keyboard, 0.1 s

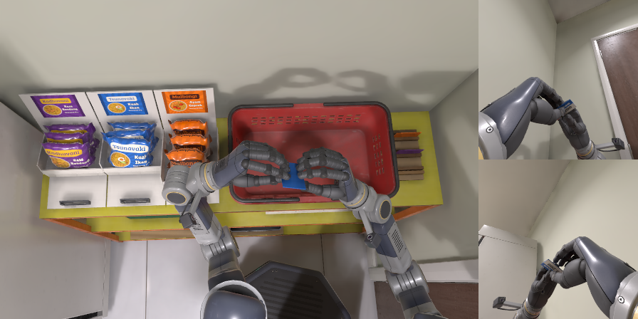R 123 841 191, -98 -21 1, 20 -90 39, 18, tips 15 31 124, 21 63 125, 3 63 125, -13 64 121, -28 66 109. L 85 836 195, 99 5 -16, -11 91 -40, 0, tips 15 -39 124, 21 -53 126, 4 -53 124, -13 -49 122, -28 -51 109. Base. Camera 2061, 0 96 26, 100 0 0

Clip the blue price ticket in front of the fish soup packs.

R> d3 f1 L> a1
